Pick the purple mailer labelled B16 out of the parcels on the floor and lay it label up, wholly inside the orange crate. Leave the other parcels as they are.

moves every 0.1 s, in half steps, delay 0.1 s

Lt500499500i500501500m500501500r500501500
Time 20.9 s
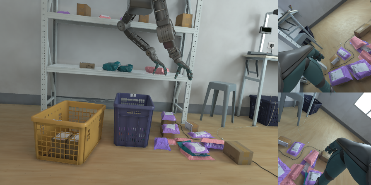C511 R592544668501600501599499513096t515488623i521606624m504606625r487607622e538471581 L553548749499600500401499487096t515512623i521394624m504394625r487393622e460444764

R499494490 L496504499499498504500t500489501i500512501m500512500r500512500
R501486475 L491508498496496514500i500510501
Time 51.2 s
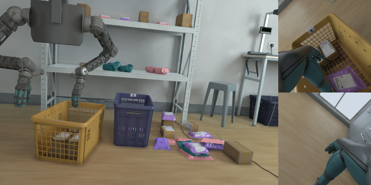C511 R353583530501600499522499402096t515488623i521606624m504606625r487607622e259528579 L395598630503594534508466594096t515512623i522395624m504394625r488394621e445503702

hold
hold
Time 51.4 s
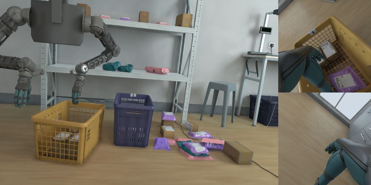C511 R353583530501600499522499402096t515488623i521606624m504606625r487607622e259527579 L396596630503594534508466594096t515512623i522395624m504394625r488394621e446503701

L500500500
hold
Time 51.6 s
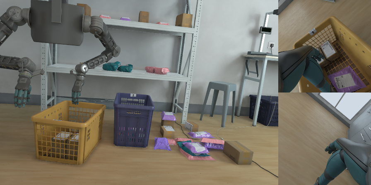C511 R353583530501600499522499402096t515488623i521606624m504606625r487607622e259527579 L395596630503594534508466594096t515512623i522395624m504394625r488394621e446503701

hold
hold
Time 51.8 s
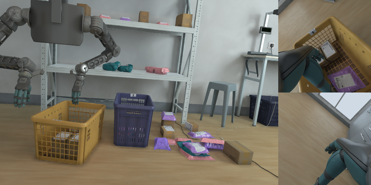C511 R353583530501600499522499402096t515488623i521606624m504606625r487607622e259527579 L395596630503594534508466594096t515512623i522395624m504394625r488394621e446503701

hold
hold
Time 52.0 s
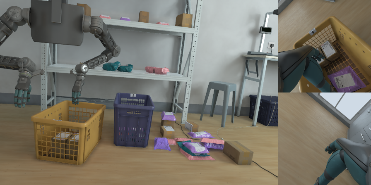C511 R353583530501600499522499402096t515488623i521606624m504606625r487607622e259527579 L396596630503594534508466594096t515512623i522395624m504394625r488394621e447503701

hold
hold
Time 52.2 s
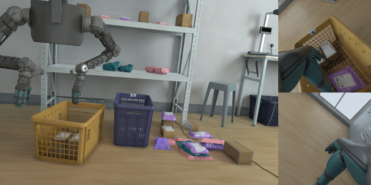C511 R353583530501600499522499402096t515488623i521606624m504606625r487607622e259527579 L395596630503594534508466594096t515512623i522395624m504394625r488394621e446503701

hold
hold
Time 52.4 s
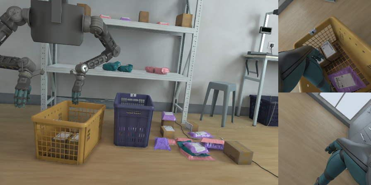C511 R353583530501600499522499402096t515488623i521606624m504606625r487607622e259527579 L395596630503594534508466594096t515512623i522395624m504394625r488394621e446503701

hold
hold
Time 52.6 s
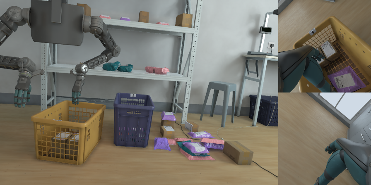C511 R353583530501600499522499402096t515488623i521606624m504606625r487607622e259527579 L395596630503594534508466594096t515512623i522395624m504394625r488394621e446503701

done
